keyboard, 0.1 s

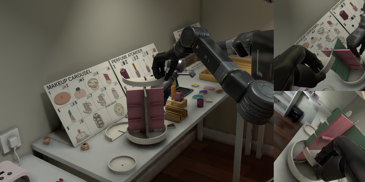R 73 619 1323, -20 96 -20, -59 -28 -76, 1, tips 16 37 124, 21 53 126, 3 52 125, -12 50 122, -27 49 109. L 84 407 1141, -15 98 14, 69 21 -69, 0, tips 15 -40 124, 21 -57 125, 4 -54 125, -13 -54 121, -28 -54 110. Base. Camera 1524, -2 37 93, 100 6 0

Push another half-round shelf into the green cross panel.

R> x1 L> x1
